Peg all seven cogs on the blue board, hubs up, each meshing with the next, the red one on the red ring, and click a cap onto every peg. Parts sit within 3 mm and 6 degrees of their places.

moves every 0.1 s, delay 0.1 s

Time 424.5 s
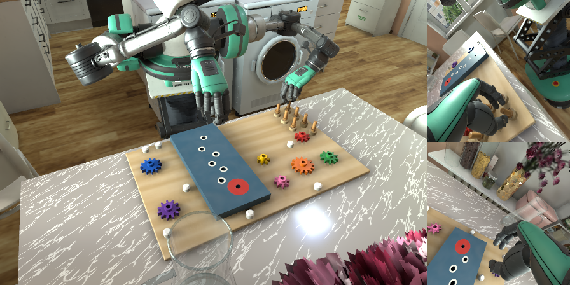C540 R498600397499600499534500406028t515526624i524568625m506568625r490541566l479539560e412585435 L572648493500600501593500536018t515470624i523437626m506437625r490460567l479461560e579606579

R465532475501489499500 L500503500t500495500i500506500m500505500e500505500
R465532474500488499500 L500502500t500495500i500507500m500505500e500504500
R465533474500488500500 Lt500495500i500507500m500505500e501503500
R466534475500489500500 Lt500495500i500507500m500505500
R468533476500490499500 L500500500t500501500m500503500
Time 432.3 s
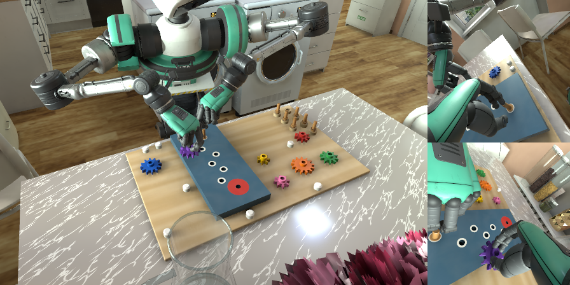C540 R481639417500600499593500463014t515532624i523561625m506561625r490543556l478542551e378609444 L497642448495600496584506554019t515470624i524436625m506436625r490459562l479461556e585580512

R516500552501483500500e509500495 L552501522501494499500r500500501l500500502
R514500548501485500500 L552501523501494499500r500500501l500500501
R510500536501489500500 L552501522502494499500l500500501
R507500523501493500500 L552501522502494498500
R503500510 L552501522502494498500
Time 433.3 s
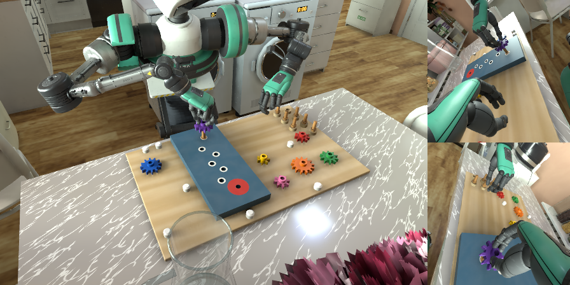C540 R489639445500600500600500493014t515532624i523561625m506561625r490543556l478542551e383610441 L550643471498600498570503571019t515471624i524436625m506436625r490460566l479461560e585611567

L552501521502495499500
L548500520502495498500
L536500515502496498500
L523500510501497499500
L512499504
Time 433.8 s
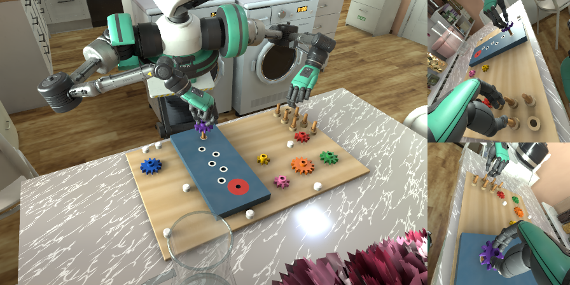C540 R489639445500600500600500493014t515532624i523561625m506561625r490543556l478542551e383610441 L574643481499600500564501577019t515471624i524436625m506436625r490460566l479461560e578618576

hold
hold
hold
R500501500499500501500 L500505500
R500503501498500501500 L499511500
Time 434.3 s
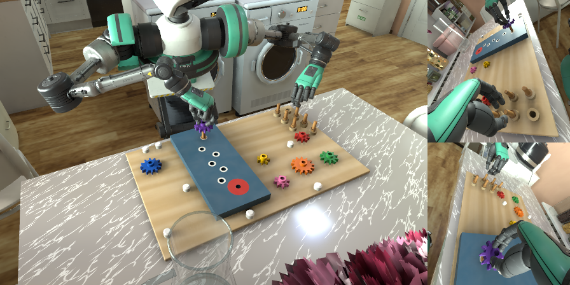C540 R489639445499600500600501493014t515532624i523561625m506561625r490543556l478542551e383610441 L577643482500600500563500578019t515471624i524436625m506436625r490460566l479461560e578618577

R499505501 L500513500
R499506501 L500512501
R500508500 L500509500
R500509500 L499506500t500498500i500503500m500502500
R500509500 L500504500t500496500i500505500m500505500
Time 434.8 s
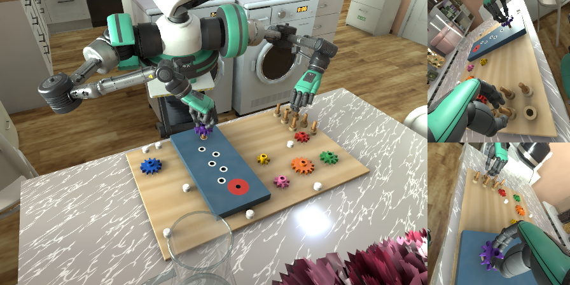C540 R489643445499600499600501493014t515532624i523561625m506561625r490543556l478542551e383611442 L577649482500600500563500578019t515470624i524437625m506436625r490460566l479461560e577619578

R500508501 L500503501i500506500e501495500
R500507501 Lt500497501i500506500m500505500e501496500
R500506500 Lt500497501i500506500m500505500
R500505500 Lt500496500i500506500m500505500
R499505500 L500499500t500494500i500505500m500505500
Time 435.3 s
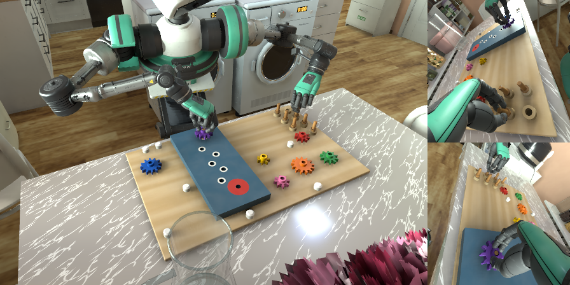C540 R489646445499600499600501493014t515532624i523561625m506561625r490543556l478542551e383614442 L577650482500600500563500578006t515466625i524445626m506443625r490460566l479461560e577618578

Lt500495499i499502499m500501499
Lt501490497i498504498m500503498r500500498l500499498
Lt501486494i498505497m500506496r500500497l500500497
Lt501487495i499506497l501500497
Rt500511497i500495499 Lt501487495i499508497m499508496r500500497l501500497
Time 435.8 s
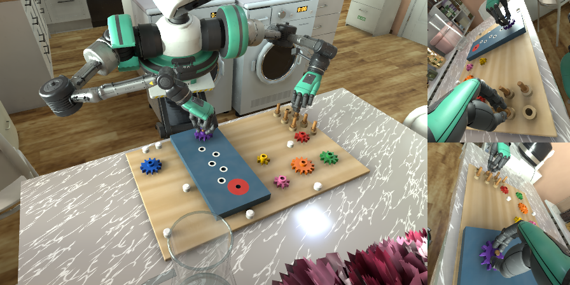C540 R489648445499600499600501493014t515532624i523561625m506561625r490543556l478542551e382614442 L577650482500600500563500578003t516463624i524447626m507444625r490460564l479461558e577618578

R500501501t500505499i500498500m500497499 L500496500t501487496r500500497
R500504501t500499500i499500500m500501500 L500490500i498506498r500500497l500500498
R500505500i499501500 L500480500m500509496r500500497l500500498
Rt500499500i500502500m500502500 L499470500
R500499500t500498500i500502500m500502500 L495466497t500488496r499499497l500499498
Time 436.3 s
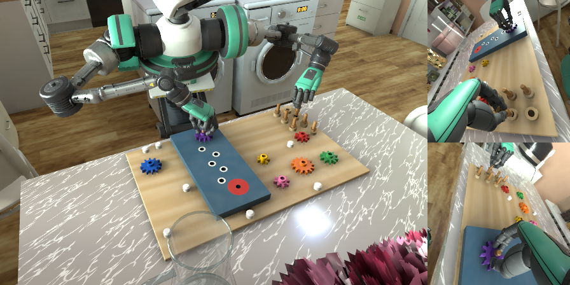C540 R489649445499600499600501493017t515530624i523562625m506563625r490543556l478542551e382615442 L577644482500600500563500578001t516462624i524449625m506444625r491460560l479461554e578618577

Rt500497500i500504500m500503500 L489470493m500508497
R500497500t500496500i500505500m500504500r500498503l500500502 L478480487
R500494500r500498506l501498505 L465490480500499500500r500499499l500499499e511486486
R500489500t500498500m500502500r500499505l501497504 L456497474499498501500e512482483
R499485499m500501500l500498504 L452499472
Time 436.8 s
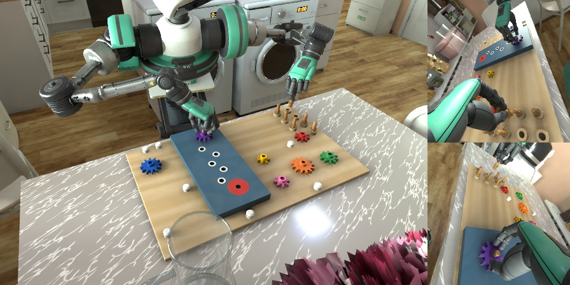C540 R489647445499600499600501493026t515526624i524568625m506567625r490541560l479541554e382615442 L566633475500600500562499579001t515462624i524449625m507443626r490459557l478459552e582614571

R494480492500503500500r500500502l500500503 L450499471499498501500r500499499l500499499
R488476482500506500500r500500502 L449500471
R480475471500510500500r500500502l500500502 L449500471498499501500t501488496m499509495r500499499
R474478462500513500500r500500502 L450500471498499501500
R470483456500515500500r500500502e476488512 L450500471498498501500
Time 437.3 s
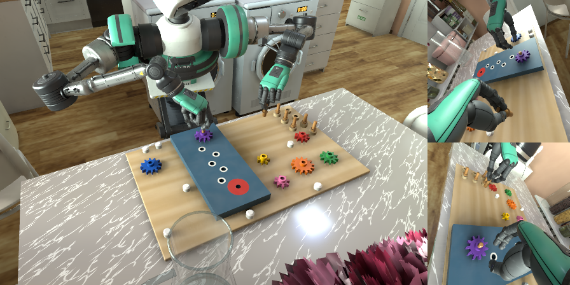C540 R483636436499600499598501482028t515526624i524568625m506568625r490541564l478540558e379610443 L540633460500600499560501580001t515462624i524449625m506444626r490458556l478458551e590602555

R469489455500516500500l501500501 L449500471
R470494456500516499500r500499501 L449500471499498501500e498467444
R471498459500515499500 L450500471e492471442
R477500466500511500500r500500501 L450501471498498501500
R485500477500508500500 L450502471
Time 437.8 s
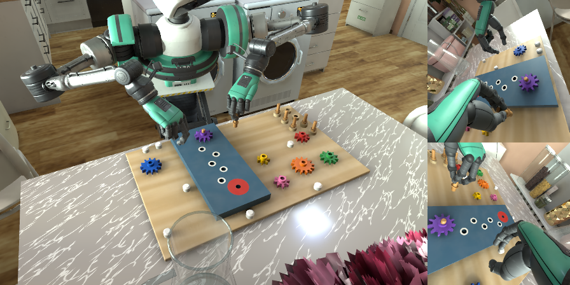C540 R467632414500600500590500456028t515526624i524568625m506568625r490540566l479539560e368606449 L514633445500600499557501582001t515462624i524449625m506444625r490458556l478458551e590584527

R492501488 L451506472498499501500
R496500496499502500500 L453511473499499501500e470485447
L462514477499498501500e474495457
L474515484
R501499501 L486513491i499504499m499509496r499499500
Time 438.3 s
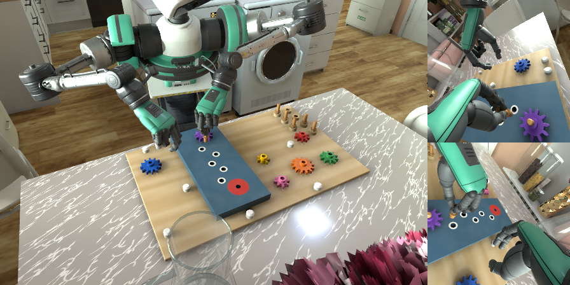C540 R464633409500600499587500451028t515526624i524568625m506568625r490540566l479539560e367606451 L491638431499600498555503584001t515462624i524449625m506444625r490458556l478458551e577574499

L495509497
Lm500510495
L501501500
L500500500499500500500
L500500500
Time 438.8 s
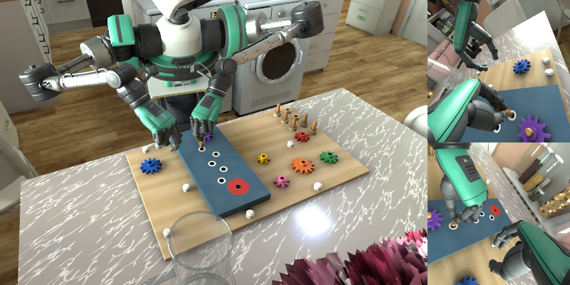C540 R464632409500600499587500451028t515526624i524568625m506568625r490540566l479539560e367606450 L489641430499600496555504584001t516462624i524449625m507444625r489457556l478458551e574575495

hold
hold
L500501500
L500502500500500499500
L500503500500500498500
L500503500
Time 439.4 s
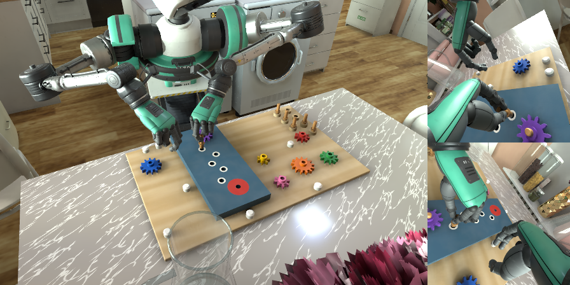C540 R464632409500600499587500451028t515526624i524568625m506568625r490540566l479539560e367606450 L489642430500600496555504584001t516462624i524449625m507444625r489457556l478458551e574575495

L500503500
L500503500
L500503500
L500503501
L500503501
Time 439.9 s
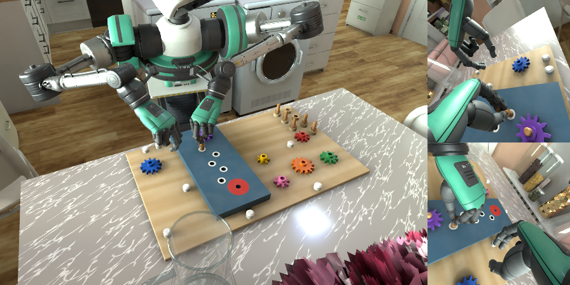C540 R464632409500600499587500451028t515526624i524568625m506568625r490540566l479539560e367606450 L489644430501600496555503584001t516462624i524449625m507444625r489457556l478458551e573575494

L500502501
L500502500
Lt499489496
hold
hold
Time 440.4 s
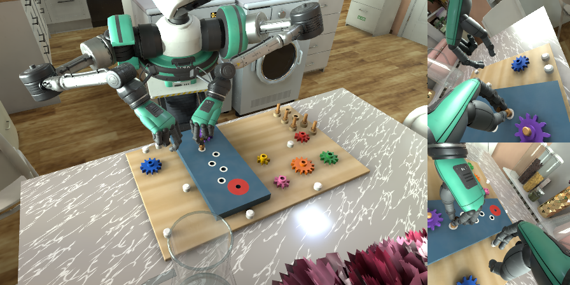C540 R464632409500600499587500451028t515526624i524568625m506568625r490540566l479539560e367606450 L489645430500600496555503584001t516463624i524449625m507444625r489457556l478458551e573576494

L500504501
L500509501t500491497i499502499m499508496
L499509501t500497499i500501500m500503499
L500505500t500501500i500499500m500499500
Lt500501500i500499500
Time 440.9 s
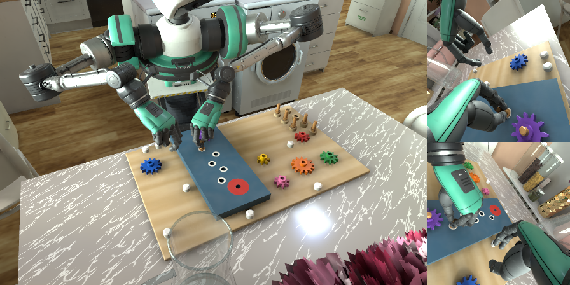C540 R464632409500600499587500451028t515526624i524568625m506568625r490540566l479539560e367606450 L489648430500600496555503584002t516463624i524449626m507443626r489457556l478458551e573577493

L500499500t500502500i500498500m500498500
L500495500t500502500i500497500m500498500
L500489500t500506500i501492500m500495500r500501501l500501501
L502483500t500506500i500489500m500494499r500500503
L505482499t500503500i499491500m500497499r500502506l501502505
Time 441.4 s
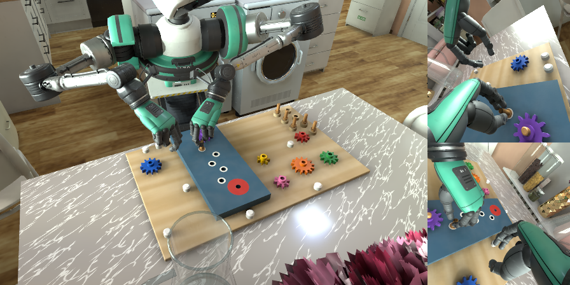C540 R464632409500600499587500451028t515526624i524568625m506568625r490540566l479539560e367606450 L489645430500600496555503584013t515468624i525443625m507438626r490458557l478459551e573576493

L516489497500499500500r500501503l501501503e509502511
L529497495500498500500t500501500i499497500m500498500r501502504l501501505
L543503493501497500500t500504500i500495500m500496500r501502504l501501504
L551505491501497500500i500496500l500501504
L554505490501497500500r500500502l500500502
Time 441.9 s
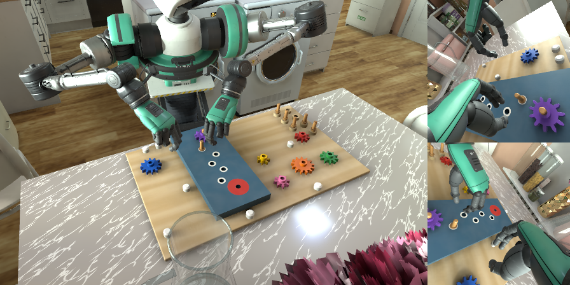C540 R464632409500600499587500451028t515526624i524568625m506568625r490540566l479539560e367606451 L503642427500600497552503585024t515473624i524433625m507433625r491460564l479461558e579577501

L555506490501497500500e517516526
L555507490501496500500r499499501e514516523
L556507490501496500500e511515521
L556506490501497499500r500500501e508510517
L555506491501497499500e506505514
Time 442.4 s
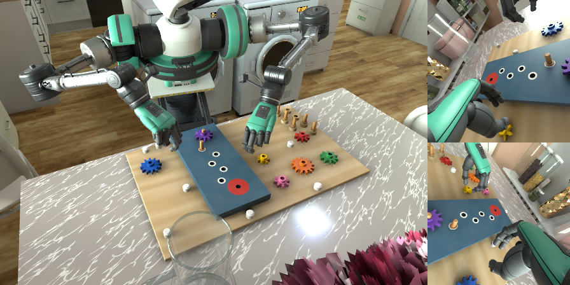C540 R464632409500600499587500451028t515526624i524568625m506568625r490540566l479539560e367606451 L532646422500600498547502588027t515474624i524432625m507432625r490460566l479461559e587584514

L555504491500496499500e505502511
L555504491500496500500
L553504491501497500500
L549502491501497499500
L537501493501497499500e500498499
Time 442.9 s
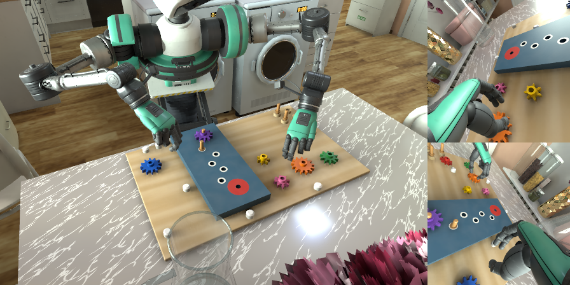C540 R464632409500600499587500451028t515526624i524568625m506568625r490540566l479539560e367606451 L560648417499600500542500591027t515474624i524432625m507432625r490460566l479461559e589587520

L523501496e499496498
L511500498
hold
hold
hold
hold
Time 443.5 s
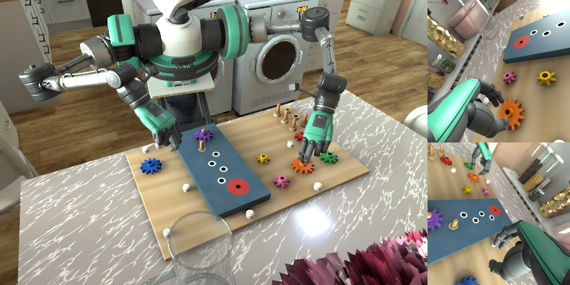C540 R464632409500600499587500451028t515526624i524568625m506568625r490540566l479539560e367606450 L569648416500600501540500592027t515474624i524432625m507432625r490460566l479461559e589587519

L499505500
L499510500
L500513500
L501511500
L500509501
L500506501t500497500i500503500m500502500
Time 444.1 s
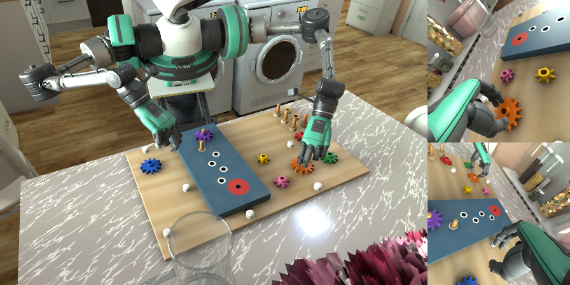C540 R464632409500600499587500451028t515526624i524568625m506568625r490540566l479539560e367606451 L569653416500600501540499592027t515474624i524432625m507432625r490460566l479461559e589588518

L500504501t500495500i500505500m500504500
L500502500i500505500m500504500
L500501500t500496500i500505500m500505500
Lt500496500i500505500m500505500
Lt500501500i500505500m500502500
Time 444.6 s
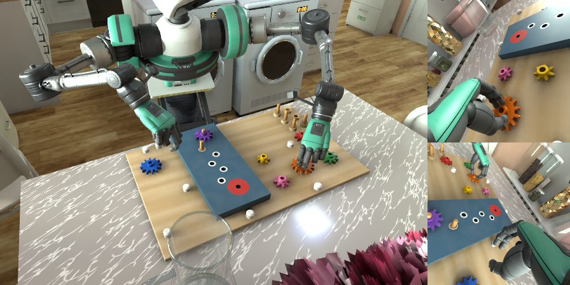C540 R464632409500600499587500451028t515526624i524568625m506568625r490540566l479539560e367606451 L569655416500600501540500592017t515469624i524437625m507437625r490460566l479461559e589588518

Lt500497499i500501499
Lt501491497i499502498m499502498r500499498l500500499
L500499500t501487496i499503498m499504498r500500497l501500497
L499495500t501491498m500503499r500500497
L496489501500501500500t500493498m500504499r500500497l501499497
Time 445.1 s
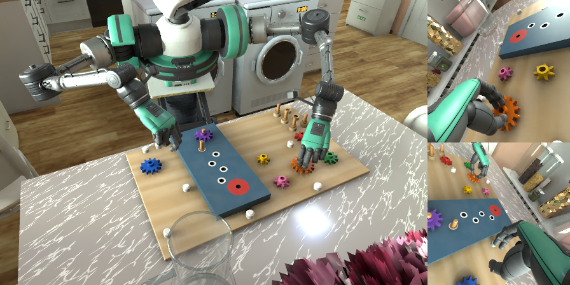C540 R464632409500600499587500451028t515526624i524568625m506568625r490540566l479539560e367606451 L569655416500600501540499592014t515468624i524439625m506438625r490460564l479461558e589588518

L487480502500504500500r500500497
L477472504500507500500r500500497l500500498
L465468506500511500500r500500497l500500498
L456470507500514500500
L451477508500516500500t501492498r500499497l500499498
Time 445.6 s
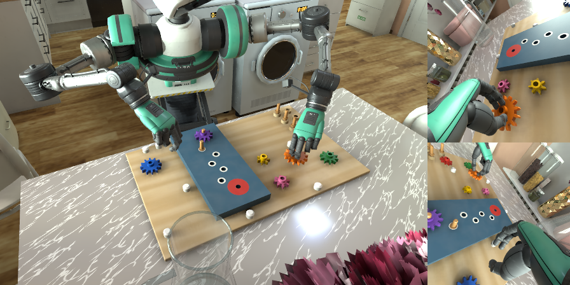C540 R464632409500600499587500451028t515526624i524568625m506568625r490540566l479539560e367606451 L560645417500600500549500587014t515468624i524439625m506438625r490460560l479460554e589585519

L450486509500516500500t501491498i499505499l500499498
L450494509500516501500m500505498
L450498509501516501500t501490497r499499499l500499499
L451500509501516501500t501489497m500506498
L450499509500516500500t501488496i499506498r499499499
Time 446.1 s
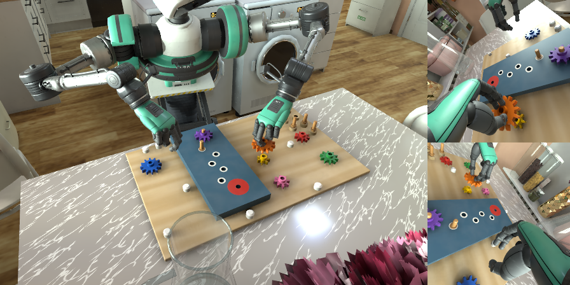C540 R464632409500600499587500451028t515526624i524568625m506568625r490540566l479539560e367606450 L534638422501600500572499570014t515468624i523439625m506438625r490459557l478459552e586581513

L450500509500516500500r500498499
L450499509500516501500
L451500509500516501500
L451499509500515501500
L454499508500514500500
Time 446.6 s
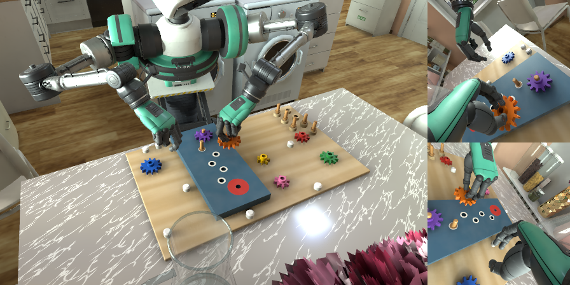C540 R464632409500600499587500451028t515526624i524568625m506568625r490540566l479539560e367606450 L508638427501600501589499546014t515467624i523439625m506438625r490457556l478458551e579578501

L458500507500513500500
L469501506500510501500
L481500504500506501500
L492500502500503501500
hold
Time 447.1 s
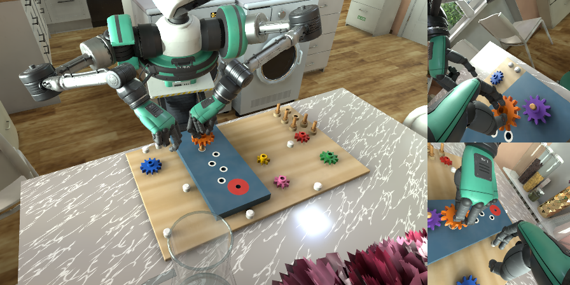C540 R464632409500600499587500451028t515526624i524568625m506568625r490540566l479539560e367606450 L489638430501600501596499527014t515467624i523439625m506438625r490457556l478458551e572577491

hold
hold
L500501500499499501500
L501503500499499502500
L501505500
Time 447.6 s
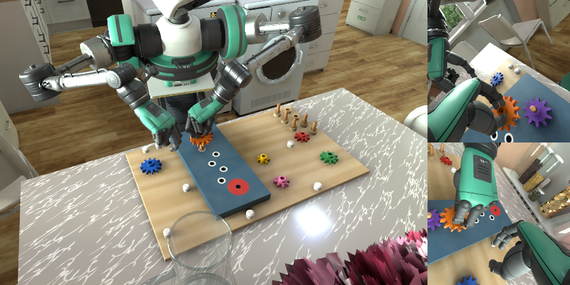C540 R464632409500600499587500451028t515526624i524568625m506568625r490540566l479539560e367606451 L489639430500600500596500527014t515467624i523439625m506438625r490457556l478458551e572577491

L501506500500500501500
L500508500t500489497m500507497
L500509501
L500509501
L500508501
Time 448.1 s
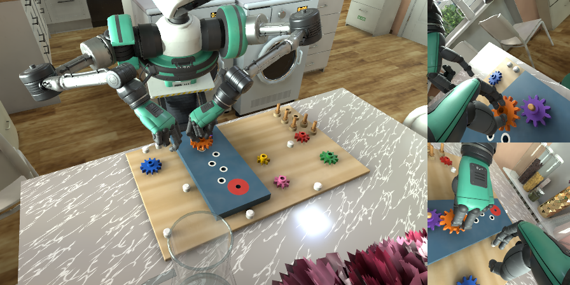C540 R464632409500600499587500451028t515526624i524568625m506568625r490540566l479539560e367606450 L489643430498600500596502527014t515468624i523439625m507438625r490457556l478458551e572579491

L500507500
L500506500
L500505500
L500504500
hold
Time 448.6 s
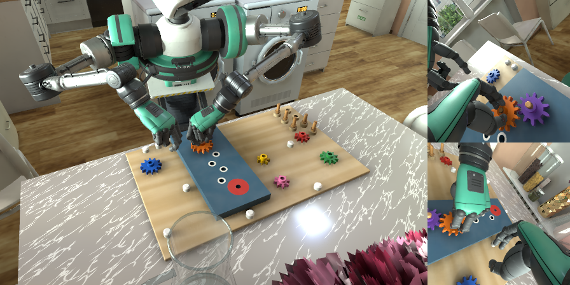C540 R464632409500600499587500451028t515526624i524568625m506568625r490540566l479539560e367606450 L489646430498600500596502527014t515468624i523439625m507438625r490457556l478458551e572581490

hold
L500500501
hold
Lt501491498i499504499m499505498
L500502500t500497499i500501499m500502499
L500504500t500501500i500499500m500499500
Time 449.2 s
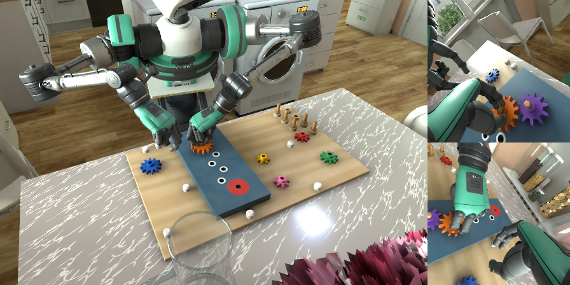C540 R464632409500600499587500451028t515526624i524568625m506568625r490540566l479539560e367606451 L489647430498600500596502527014t515468624i523439625m506438625r490457556l478458551e572581490

L500504500t500501500i500499500
Lt500501500i500498500m500498500
L500499500t500502500i500497500m500497500
L500497501t500505500i500495500m500495500r500501501l500501501
L500492500r500501502l500500503
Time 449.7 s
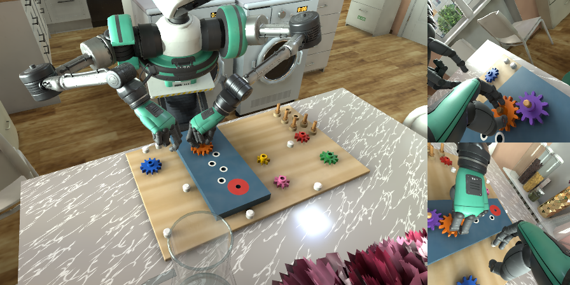C540 R464632409500600499587500451028t515526624i524568625m506568625r490540566l479539560e367606451 L489648430498600500596501527019t514470624i524437625m507436625r490457556l478458551e572582490

L501486501i500497500r500502506l500501504
L506478505r500501504
L513473511t501496500i500502500m500503500r500502507l501502506
L526477521500499500500t501497500i500500501m500501500r500501505
L537487530500498499500t501493499i500502500m500503499r500500502l501501502
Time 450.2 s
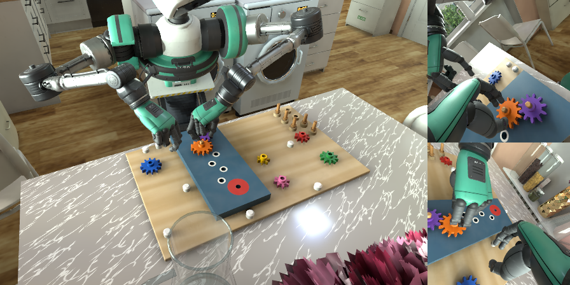C540 R464632409500600499587500451028t515526624i524568625m506568625r490540566l479539560e367606450 L492640432498600500596502527026t514474624i524433625m507432625r490459562l478460557e575579494

L543495535501498499500t500499500i500503500m500503500r500500501l500500501
L545498536501498500500t500497499l500500499
L545500537t500501501m500501501l500500501
L545500537501499499500t500498500i500501500m500501500l501500500
L545500537501498499500t500501501m499500500
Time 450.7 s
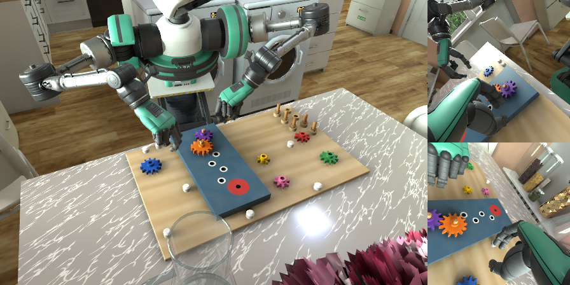C540 R464632409500600499587500451028t515526624i524568625m506568625r490540566l479539560e367606451 L513636449498600499595502530018t515469624i524436625m507436625r490460566l479461559e589583520

L546500537501498499500t500501500m499500500
L546500537501499499500m500499500
L546501537502499499500m501500500
L546501537502498498500e491532550
L546502537e486530546
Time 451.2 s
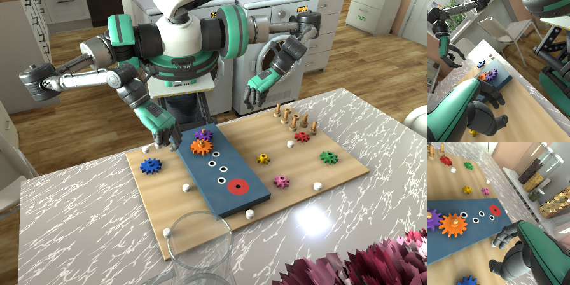C540 R464632409500600499587500451028t515526624i524568625m506568625r490540566l479539560e367606451 L537636468499600499594502533019t515470624i524437625m506436625r490460566l479461559e591599550

L545507536501498499500e482528542
L542513533e481524536
L532515525501499499500
L521513517
L510508508
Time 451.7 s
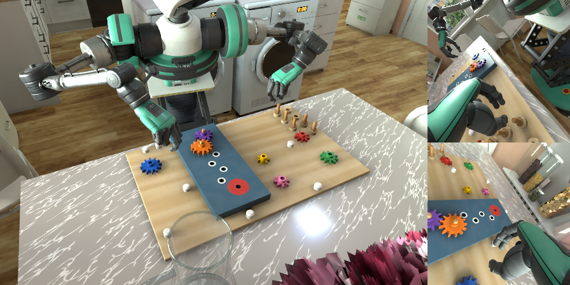C540 R464632409500600499587500451028t515526624i524568625m506568625r490540566l479539560e367606451 L558641486499600499593501536018t515470624i524437625m507436625r490460566l479461559e582613572

hold
L500500500501500499500
hold
hold
L500505500
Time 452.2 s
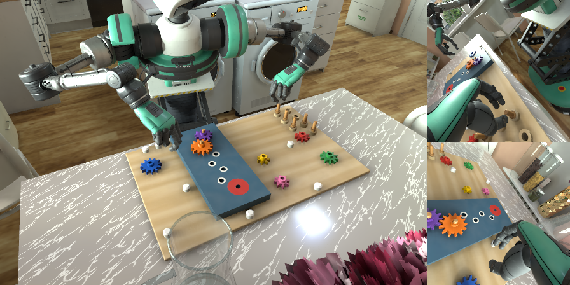C540 R464632409500600499587500451028t515526624i524568625m506568625r490540566l479539560e367606451 L561643488500600500593500536018t515470624i524437625m507436625r490460566l479461559e581614573

L500511500
L501513501
L500512501
L500509500
L500506500t500498500i500503500m500503500
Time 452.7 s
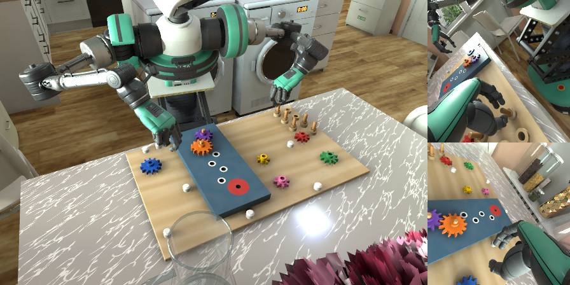C540 R464632409500600499587500451028t515526624i524568625m506568625r490540566l479539560e367606451 L561648488500600500593500536018t515470624i524437625m507436625r490460566l479461559e581615574

L500504500t500496500i500505500m500505500
Lt500496500i500505500m500505500
L500501500t500496500i500505500m500505500
Lt500496500i500505500m500505500
Lt500496500i500505500m500505500
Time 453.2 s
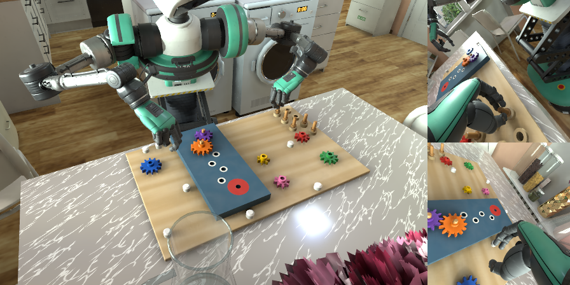C540 R464632409500600499587500451028t515526624i524568625m506568625r490540566l479539560e367606451 L561650487500600500593499536008t515466624i524442626m507442625r490460566l479461559e580615574

Lt500499500i500501500m500501500
Lt500494498i499502498m499502498r500500499l500500499
L500499500t501489496i499504498m499504497r500500497l500500497
L500495500t501487496i499506498m499506497
L500489500t501489496r500500497l501500497
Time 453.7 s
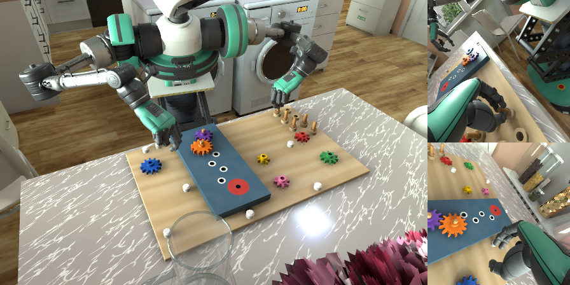C540 R464632409500600499587500451028t515526624i524568625m506568625r490540566l479539560e367606451 L561650487500600500593500536004t515463624i524444625m506445625r490460564l479461558e580615574

L499482500i498507497r500500497
L497479497500499500500r500500497l500500498
L490484490500497500500r500500497l500500498
L483491482500494500500
L474497473500491501500r500499498l500499498
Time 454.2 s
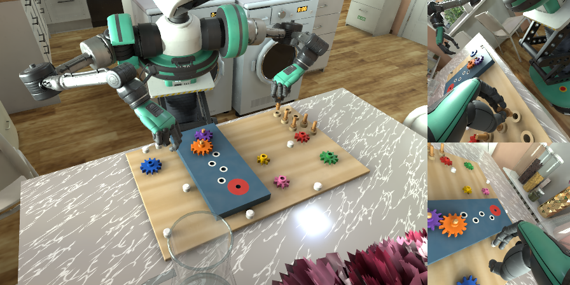C540 R464632409500600499587500451028t515526624i524568625m506568625r490540566l479539560e367606451 L559642486500600500593500538002t515463624i524445625m506445625r490460560l479461554e582614572

L467499466499489501500
L464500462499488501500
L463500461498487501500r499499498l500499499
L462500461498487501500
L462499461498488501500
